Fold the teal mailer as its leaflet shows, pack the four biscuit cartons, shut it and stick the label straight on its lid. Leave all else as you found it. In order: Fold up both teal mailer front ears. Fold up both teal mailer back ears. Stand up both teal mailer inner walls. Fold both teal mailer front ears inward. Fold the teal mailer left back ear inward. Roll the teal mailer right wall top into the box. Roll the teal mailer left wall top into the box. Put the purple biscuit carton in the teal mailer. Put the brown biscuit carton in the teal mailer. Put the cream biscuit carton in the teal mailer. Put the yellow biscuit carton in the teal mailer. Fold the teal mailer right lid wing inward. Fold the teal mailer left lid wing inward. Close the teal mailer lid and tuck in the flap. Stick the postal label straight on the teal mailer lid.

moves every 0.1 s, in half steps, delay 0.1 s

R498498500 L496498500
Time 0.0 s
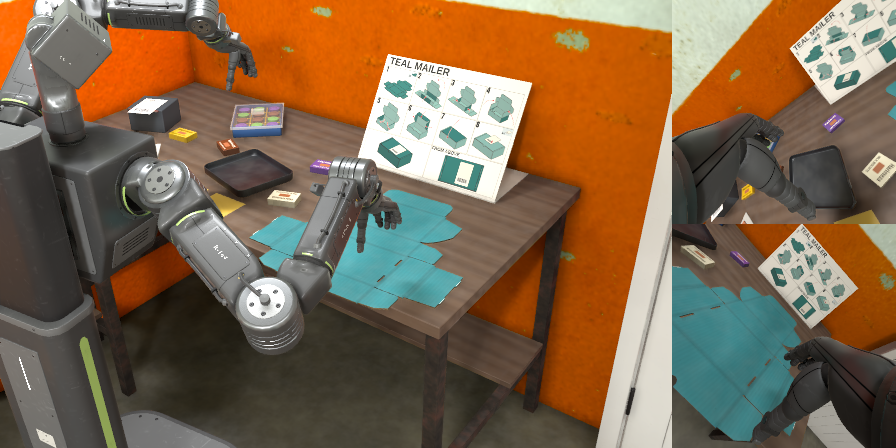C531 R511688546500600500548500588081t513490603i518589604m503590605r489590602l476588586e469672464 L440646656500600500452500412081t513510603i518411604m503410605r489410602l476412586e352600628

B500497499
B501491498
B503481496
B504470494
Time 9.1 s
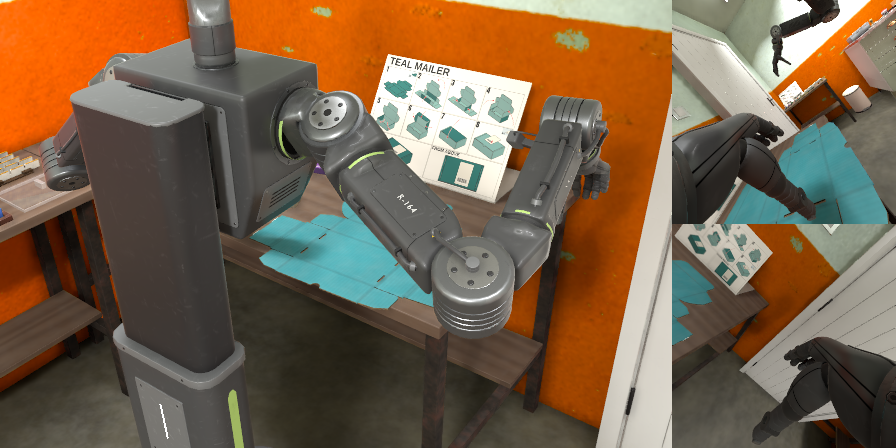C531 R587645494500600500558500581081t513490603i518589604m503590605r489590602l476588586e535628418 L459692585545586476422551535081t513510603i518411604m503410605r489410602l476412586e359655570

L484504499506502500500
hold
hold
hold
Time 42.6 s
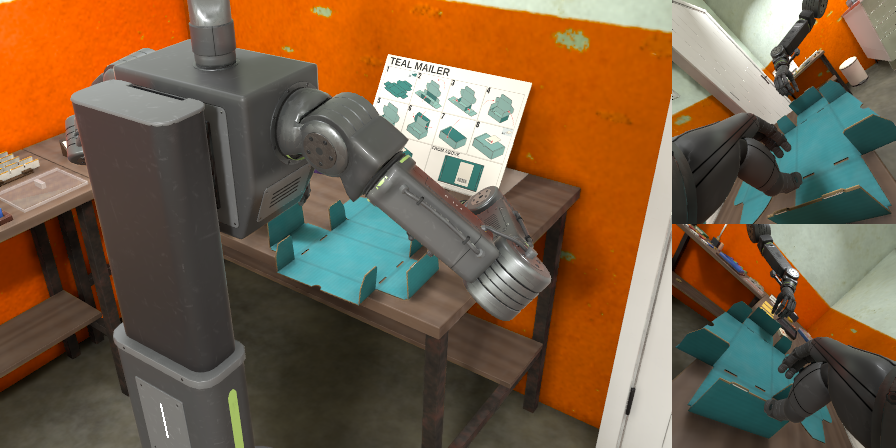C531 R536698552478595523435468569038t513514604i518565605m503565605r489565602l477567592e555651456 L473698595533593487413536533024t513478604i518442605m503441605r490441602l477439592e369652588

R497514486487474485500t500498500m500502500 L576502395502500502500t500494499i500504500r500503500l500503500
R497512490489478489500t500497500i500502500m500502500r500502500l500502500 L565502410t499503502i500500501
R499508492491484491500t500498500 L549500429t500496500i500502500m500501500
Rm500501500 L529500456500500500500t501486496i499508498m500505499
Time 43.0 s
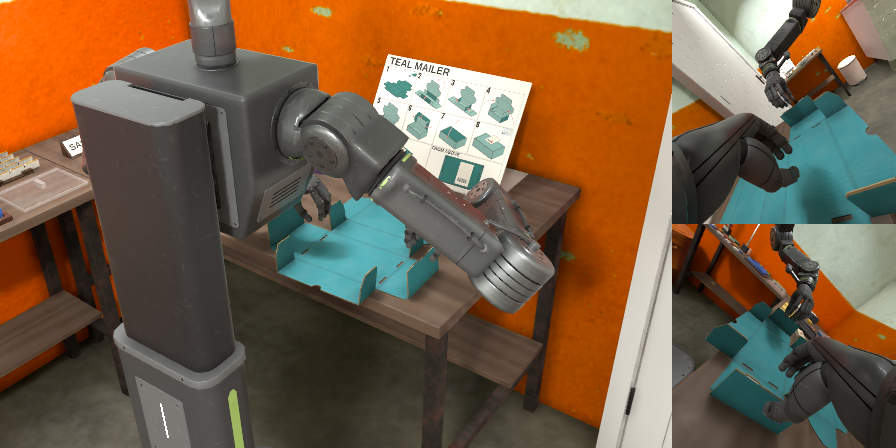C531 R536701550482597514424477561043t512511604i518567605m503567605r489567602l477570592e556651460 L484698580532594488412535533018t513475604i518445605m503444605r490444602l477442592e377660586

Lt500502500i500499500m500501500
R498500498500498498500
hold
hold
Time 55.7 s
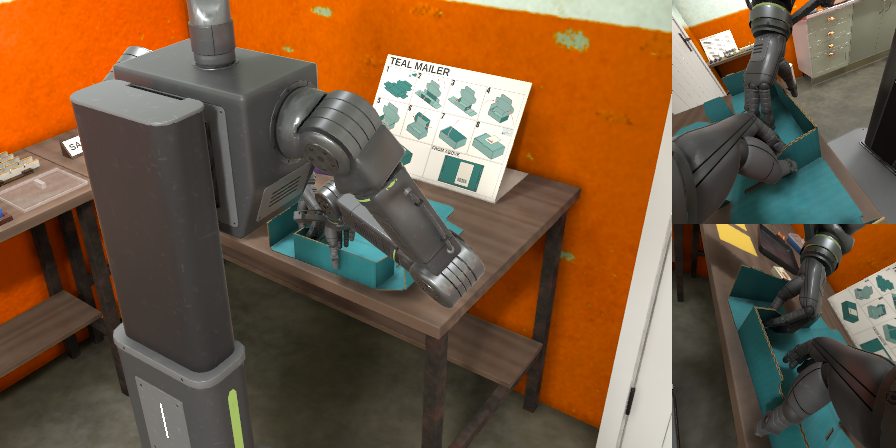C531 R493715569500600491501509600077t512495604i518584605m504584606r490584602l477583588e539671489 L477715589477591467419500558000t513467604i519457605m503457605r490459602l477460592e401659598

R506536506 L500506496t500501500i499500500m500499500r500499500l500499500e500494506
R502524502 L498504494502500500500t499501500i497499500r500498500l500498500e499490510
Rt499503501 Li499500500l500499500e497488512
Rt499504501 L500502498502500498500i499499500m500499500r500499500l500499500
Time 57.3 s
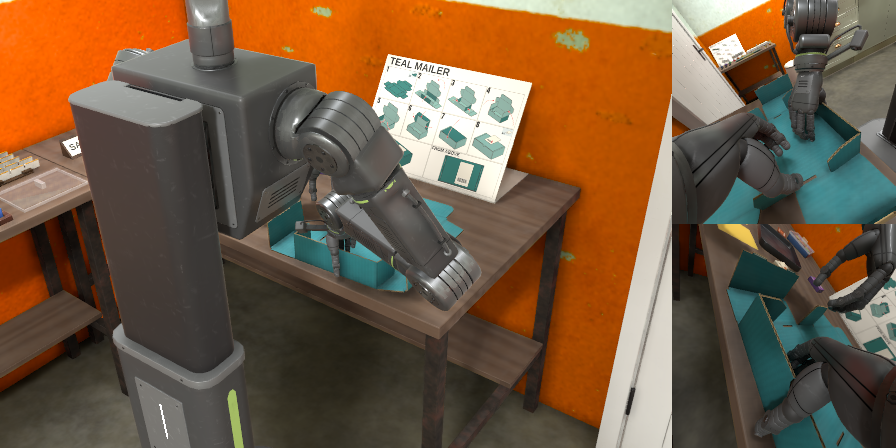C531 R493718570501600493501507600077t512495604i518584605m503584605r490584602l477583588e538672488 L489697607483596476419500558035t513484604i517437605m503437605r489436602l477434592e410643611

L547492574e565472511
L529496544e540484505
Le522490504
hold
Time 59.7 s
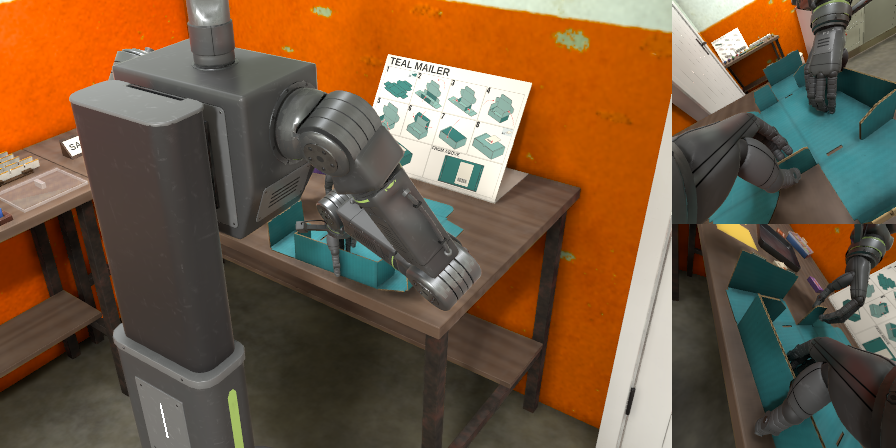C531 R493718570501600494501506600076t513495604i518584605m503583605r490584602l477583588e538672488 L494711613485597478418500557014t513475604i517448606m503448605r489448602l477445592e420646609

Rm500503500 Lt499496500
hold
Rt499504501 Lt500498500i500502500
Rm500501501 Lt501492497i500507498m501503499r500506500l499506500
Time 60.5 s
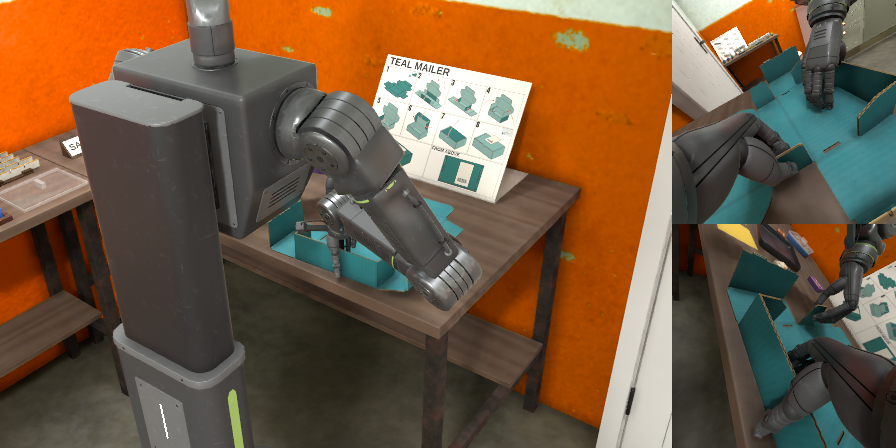C531 R493718570501600493501507600077t513495605i518584605m503584605r490584602l477583588e538672488 L494712613485597479418500557001t513470605i518456606m503456605r489456603l477455592e420647608

Lt503477489i499511495m501503497r501503498
Lt504469483i499516492m501506496r501504498
Rt498501500m500501501 Lt504472485
Li499517491m500507496
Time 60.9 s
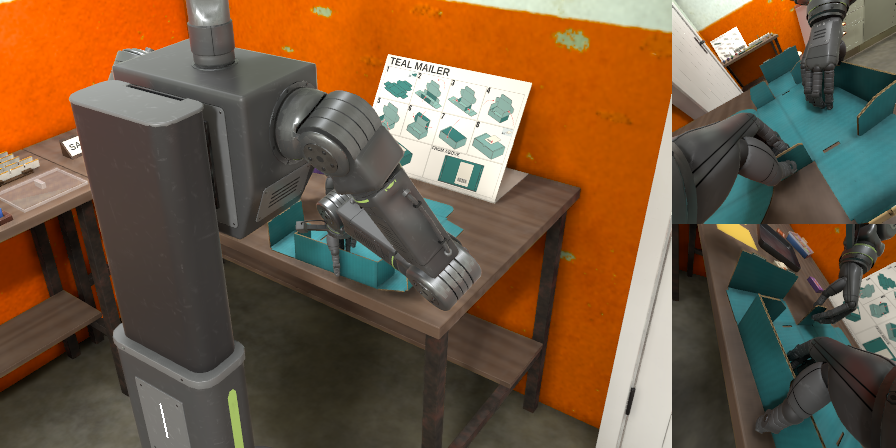C531 R493718570500600494501506600073t513498605i518584605m503583605r490584602l477583588e538672488 L494713613485597479418500557000t513467603i517457605m504456604r490456602l476459592e420647608

Rt498500500m500502501
Rt498500500
Rt498500500
Rt498500500 L500500498502500498500
Rt498500500 L496498496508500495500
Rt498500500 L495496492515500489500
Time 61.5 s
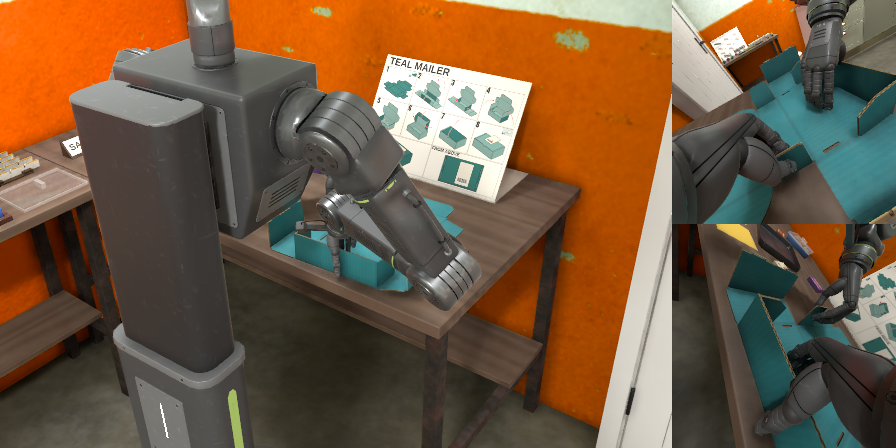C531 R493718570501600494501506600075t513496604i518584605m503583605r490584602l477583588e538672488 L494713613486597479418500558000t513467603i518457605m503456604r490456602l477459592e419647608

L489492487525500482500
Rm499503501 L487490481534500476500
L486490477538500473500e419488504
L484490473538500471500
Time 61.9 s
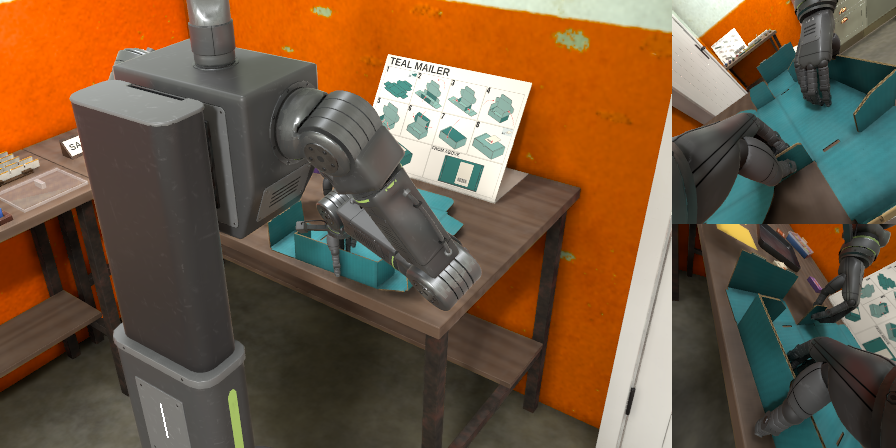C531 R493718570501600494501506600076t512495604i518584605m503583605r490584602l477583588e538672488 L493712612495600493418500558000t513467603i518457605m503456604r490456602l477459592e409646609

L484492471540498471500
L482494471540498473500
L482498471540494473500
L482500469540492473500
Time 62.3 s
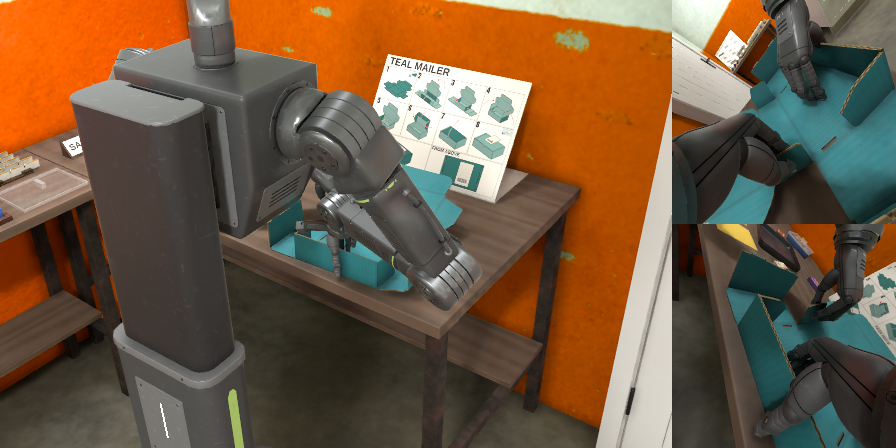C531 R493718570500600494501506600076t512495604i518584605m503583605r490584602l477583588e538672488 L491711609511598516418500557000t512467603i518457605m503456604r490456602l477459592e397645608

Rm499504501 L482502469540492473500
L482504469540492475500
L482508471540490475500
L484510471540490475500
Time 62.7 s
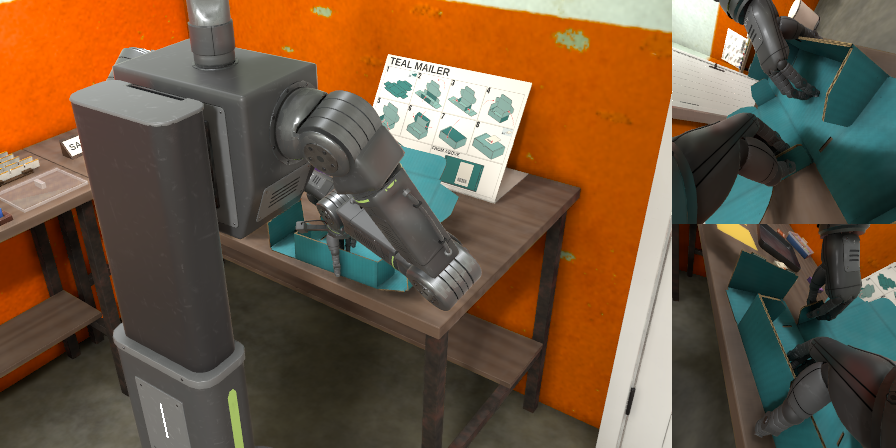C531 R493718570500600494501506600076t512495604i518584605m503583605r490584602l477583588e538672488 L489710605524589538415500553000t512467603i518457605m503456604r490455603l477459592e388649603

Rm500504501 L484512473542492475500
Rt499501501 L484516473542494477500
L482518475544496477500
L482520475544496477500
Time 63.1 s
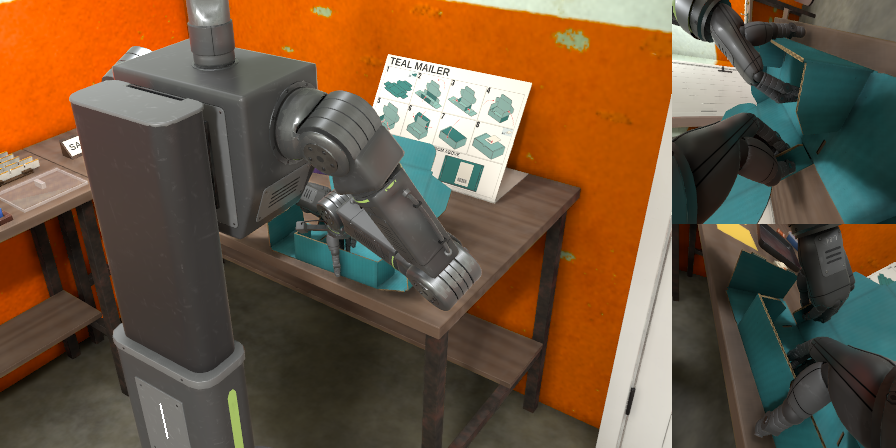C531 R493718570500600494501506600078t512493604i518584605m503584605r490584602l477583588e538672488 L487711602534574559413501550000t512467603i518457605m503456604r490455602l477459592e381658591

Rt499504501 L483522479544498477500
L485524481540498477500t506472485m501507497
Rt500505501i500498500m500500501r500496500l500497501 L487522485533498482500
R504508500t500509502i500495501m500498500r500495500l500496502 L489522489525498488500
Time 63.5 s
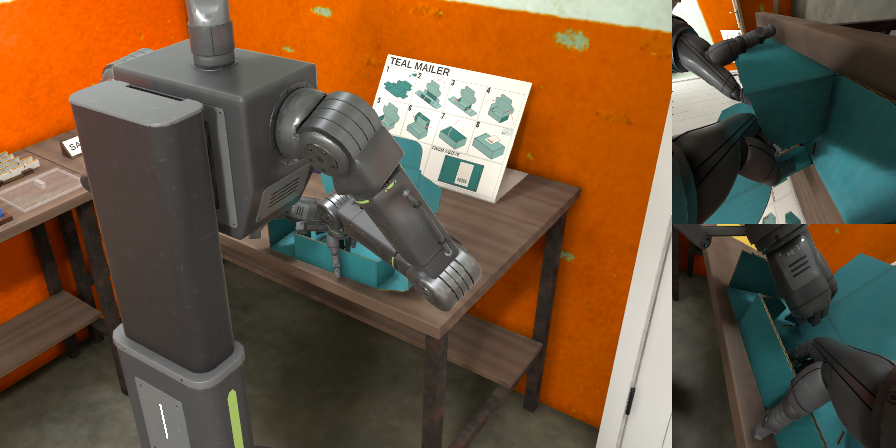C531 R493718570500600494501506600078t512493604i518584605m503585605r490584602l477583588e538672488 L485713600542552574413501549000t512467603i518457605m504456604r490455602l477459592e376668573

R502488496496498502500t500512502i500494501m500496500
R503462488498496502500t500509502i500496501m500497501 L494512498508498499500
R505432482504490500500t500504500r500498500l500499500 L494512498
R508412472512484501500t499492498i500505499m500501500r500505500l499504498
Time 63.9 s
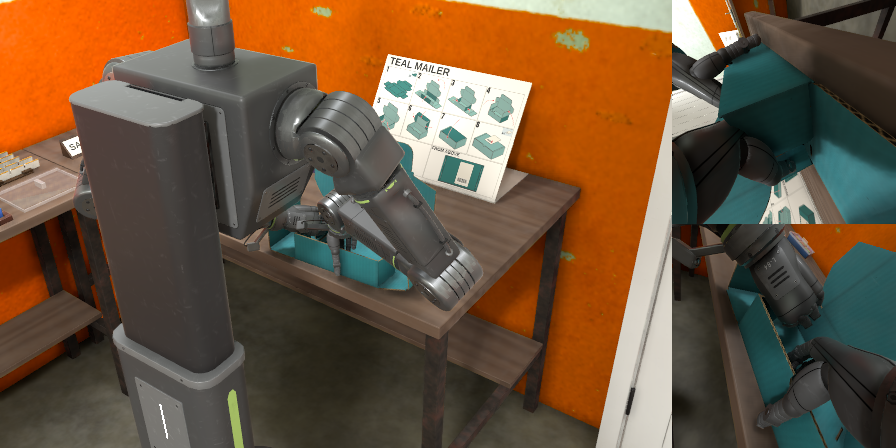C531 R493716569500600493500507600064t513503607i518578606m503582606r490579602l477579590e540671487 L485714599543545578413500549000t513467603i518457605m504456604r490456602l477459592e376670568

R513408463520478501500
R521416455526474504500t500494498i500503499m500500499r500503500l500503499e564450440
R534434450530472504500t500502500i500499500m500499500e570436417 L496510498504500496500
R544454445534470506500t500501500m500498500r500498500l500502499e569420399
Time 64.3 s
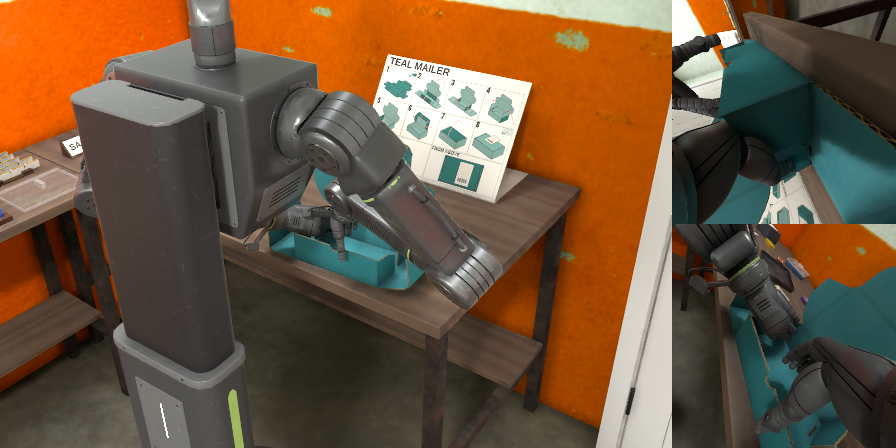C531 R496702563499600505488495599073t513496604i518582605m503582605r490583602l477583588e549664479 L485714599543546578413499549000t513467603i518457605m504456604r490456602l477459592e376669568

R554470442535470509500t500505500i500498500l500499501
R558480440537470511500t500511501i500494501m500497500r500497500l500497501
R561486438537470511500t500501500i500500499m500499500
R563490436537470513500t500507500i500496500m500496500r500497500l500498501
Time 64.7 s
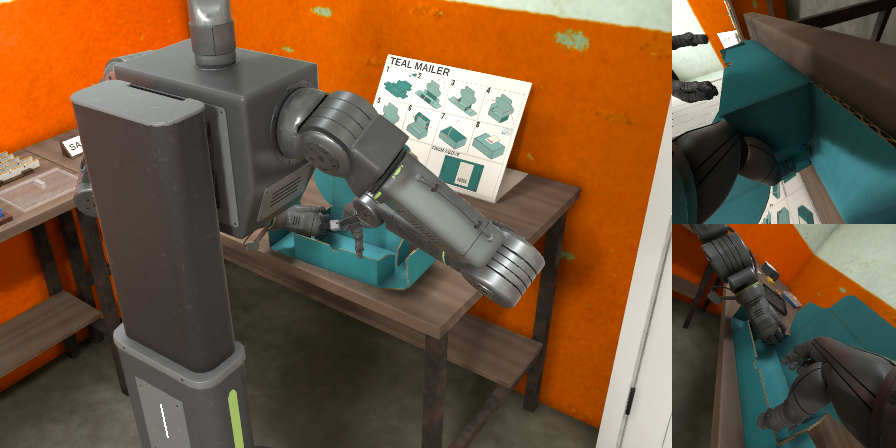C531 R505697555493597524472475593062t513504605i518578606m504580605r490580602l477581589e558648460 L485714599543546578413500549000t513467603i518457605m504456604r490456602l477459592e376669568

R565492436535470515500t500497499i500501499m500498500
R567492437535470517500t500502500i500498500r500497500l500497501
R571492439535470519500t500511500i500493501m500496500
R574496445535470519500t500501500i500497500m500497500r500497500l500499500
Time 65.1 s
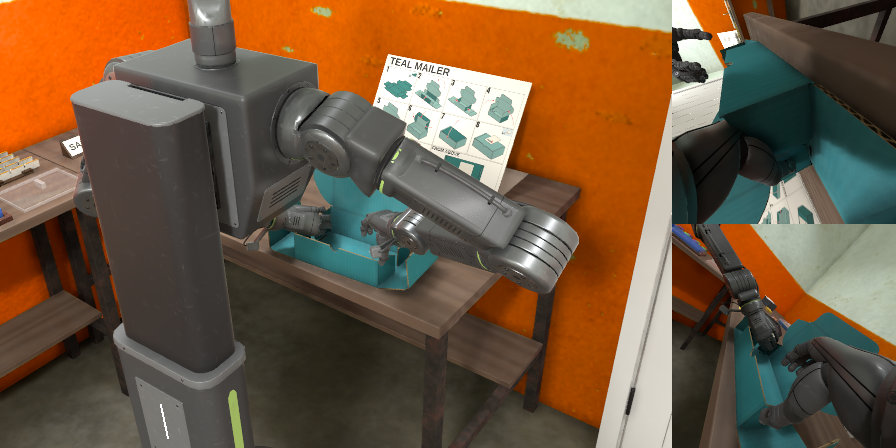C531 R515695545480589540460455580059t513505605i518577605m504577605r490577602l477578590e563631450 L485714599543546578413500549000t513467603i518457605m504456604r490456602l477459592e376669568

R583506462531472518500t500501499i500496500m500495500r500494500l500495501
R590518480527472518500t500501499i500496499m500493500r500492500l500492501
R590530506521474516500t500503500i500494500m500490500r500493500l500492501
R586540526515476513500t500506500i500494500m500494500r500493500l500492500
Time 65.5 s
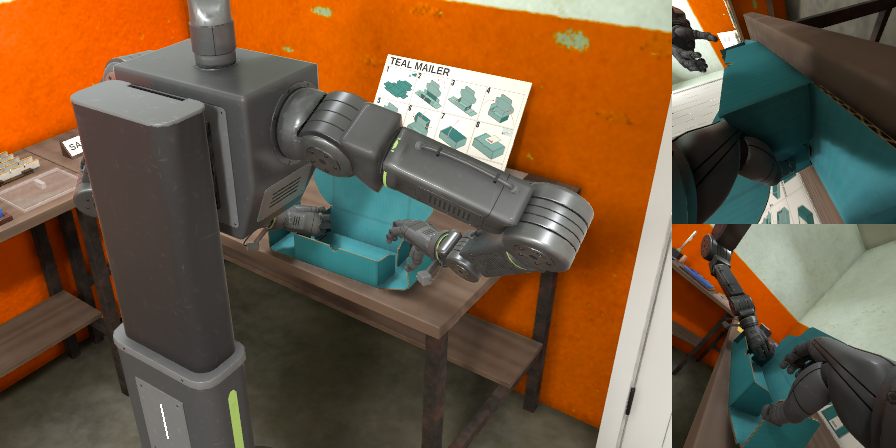C531 R528696540464578551455437563048t513510604i518570605m504570605r490570602l477571591e565628451 L485714599543546578413500549000t513467603i518457605m504456604r490456602l477459592e376669568

R574554537515480513500t500510500i500490500m500495500r500493500 L496510500
R559566540515484513500t500509500i500495500m500495500r500495500l500495500
R536570531515490513500t500503500i500495500m500495500r500495500l500494500
R517562521511494509500t500503500i500496500m500495500r500496500
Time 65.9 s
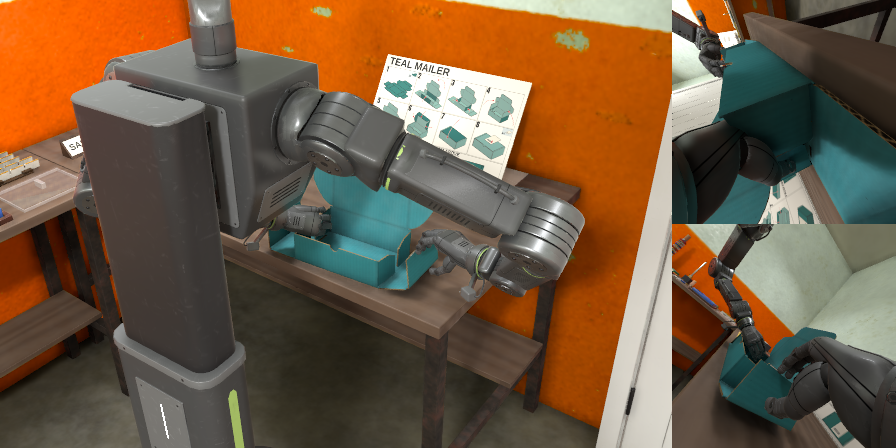C531 R540705545452570553453428552030t513519605i517561605m504562605r490562602l477564591e564640463 L485714599543546578413500549000t513467603i518457605m504456604r490456602l477459592e376669568

R503542510508498507500t500503499i500497499m500499499r500496500
Rt501514497i500493499m500497499
Rt500502500i500499500m500499500
Rt501509498i500495499m500497500
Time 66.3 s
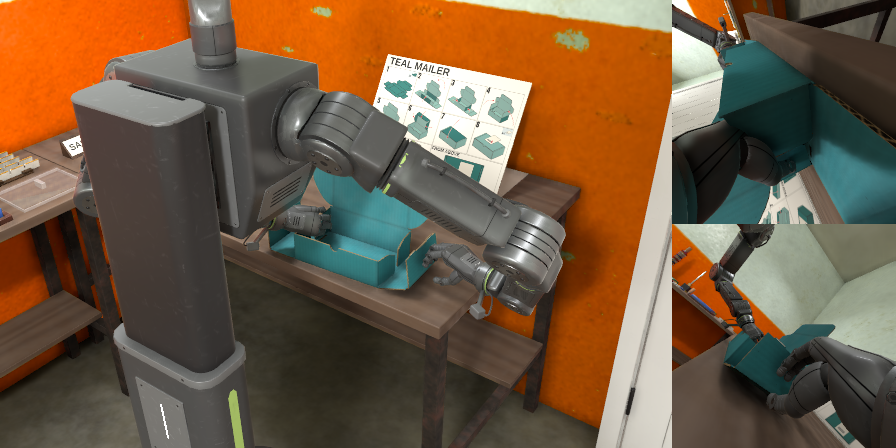C531 R541712547448565555456424548018t513527603i517555605m504559604r490558602l477560591e562646468 L485714599543546578413500549000t513467603i518457605m504456604r490456602l477459592e376669568

Rt499494502i500502501m500499501
Rt499494501
hold
Rt500497500
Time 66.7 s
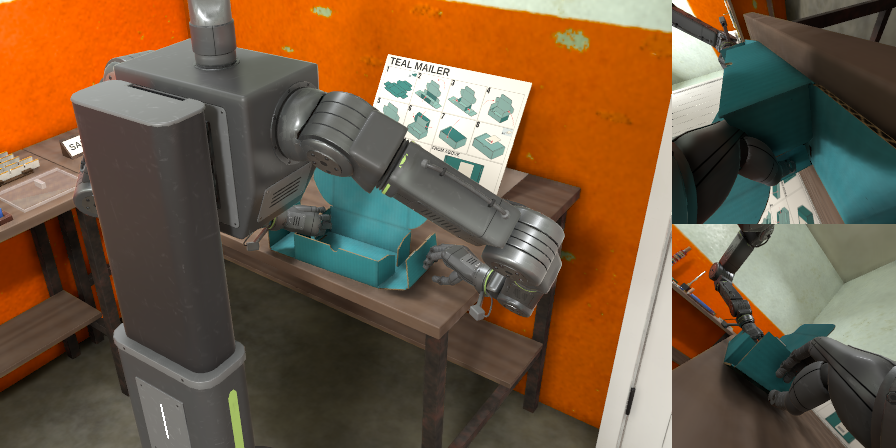C531 R541712547448565555456424548022t513523604i517557606m504557605r490558602l477560591e562646468 L485714599543546578413500549000t513467603i518457605m504456604r490456602l477459592e376669568

R496500504
hold
hold
hold
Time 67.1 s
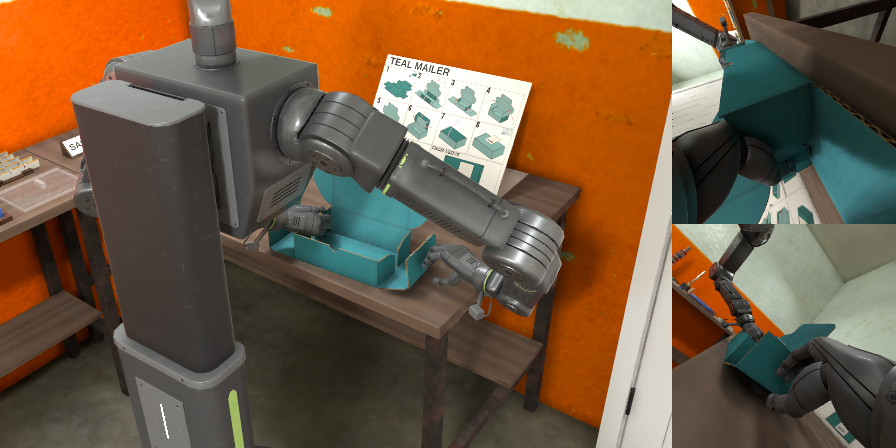C531 R541712547448565555456424548024t513521604i517557606m504557606r490558602l477560591e562646468 L485714599543546578413500549000t513467603i518457605m504456604r490456602l477459592e376669568

R498498500
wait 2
R485502513502496500500
R472504526504494502500
R462498533508492507500
R458486533509492511500
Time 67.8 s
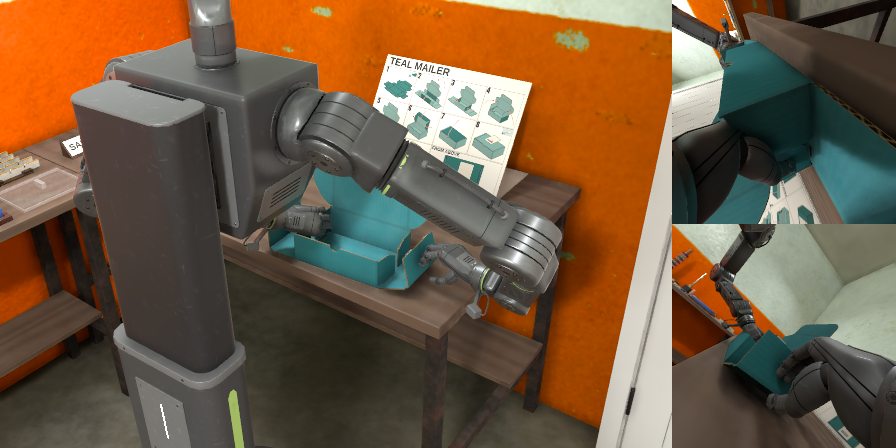C531 R538712550446564555455423545024t513521604i517557606m504557606r490558602l477560591e561648471 L485714599543546578413500549000t513467603i518457605m504456604r490456602l477459592e376669568

R458472529509494509500i500501500
R458464529
R458462531500500498500
R453468537494500494500 L496512500504500496500
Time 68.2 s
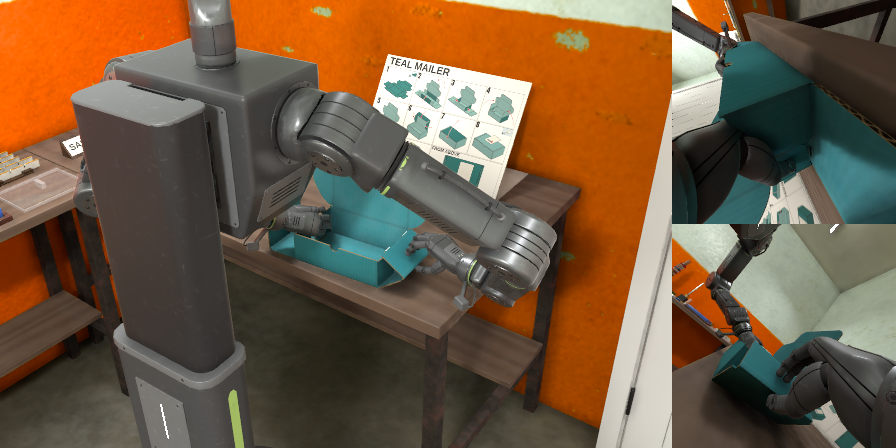C531 R532707555442560556457420541025t512520604i517558606m504557606r490558602l477560591e561649472 L485714599543546578413500549000t513467603i518457605m504456604r490456602l477459592e376669568

R451474543489498489500
R453484545485496485500 L496512500502500498500
R463492541481492479500t500502500 L496512500500500498500
R475500536478490470500 L494514498498500500500
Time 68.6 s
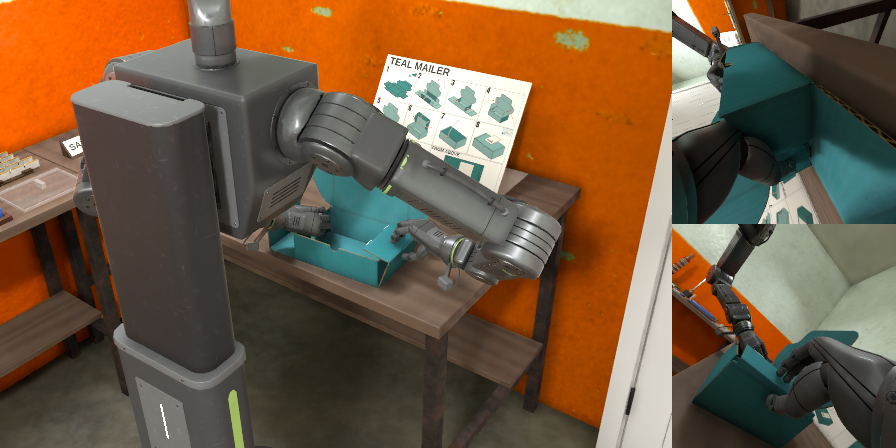C531 R525704562446568550450427546025t513520604i518558606m504557606r490558602l477560591e563646474 L485714599543547577413499549000t513467603i518457605m504456604r490456602l477459592e376669569

R484506527483490461500 L494514498496498500500
R487510517491490455500t499502500 L494514498496498502500
R489514507499492452500
R488516501505494452500 L494514500500500500500
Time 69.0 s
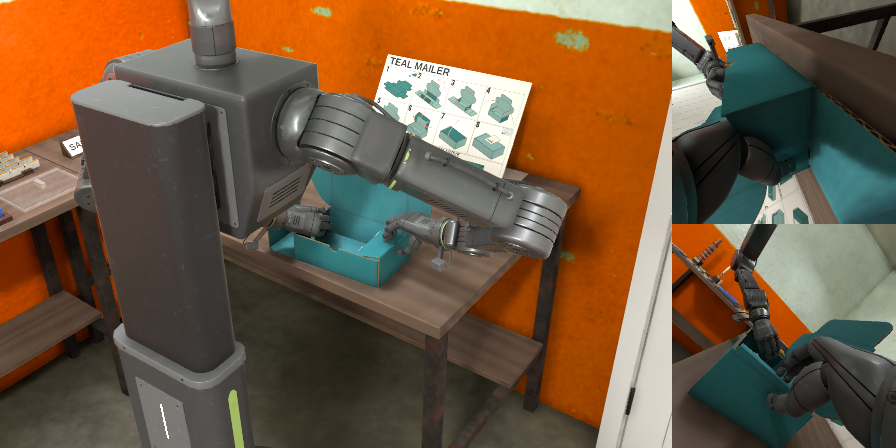C531 R523706565461582542433444548024t513522604i518558606m504557606r490558602l477560591e566641478 L484715598542550576413500549000t512467603i518457605m504456604r490456602l476459592e376668571

R488518497510496451500t499501500
R488518497512498451500t499500500
R488520497514500451500
R488522497515502453500t500501500i500498499m500499500r500499500l500499500
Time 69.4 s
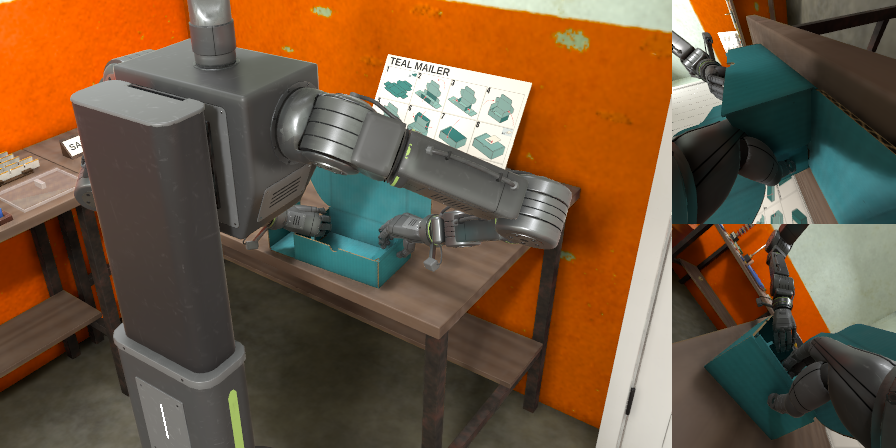C531 R522709565484587546419462544024t512522604i517558606m504557606r490558602l477560591e568637479 L484715598542551575413500549000t512467603i518457605m504457604r490456602l476459592e376668572

R490522499515504459500i500497499
R492520499513506465500t501501500i500499500m500497500r500498500l500497500
R494518500510506473500t502512497i500495499m500497499r500494500l500494500
R496514498507504480500t503523492i500488497m500494498
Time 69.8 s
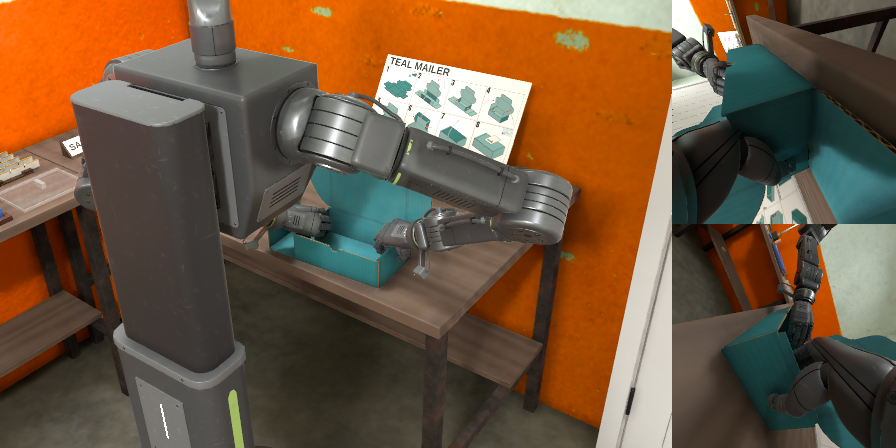C531 R522713565504585553413476544020t512523604i517557605m504555605r490555602l477557591e568636480 L484715598542551575413499549000t512467603i518457605m504457604r490456602l476459592e376668572

R498512498505504486500t504531486i500484494m500493496
R496510500505502490500t505528488m500493497
R496510500505502492500i499484495m500493497r500498500l499498500
R496510500502502494500i499485495
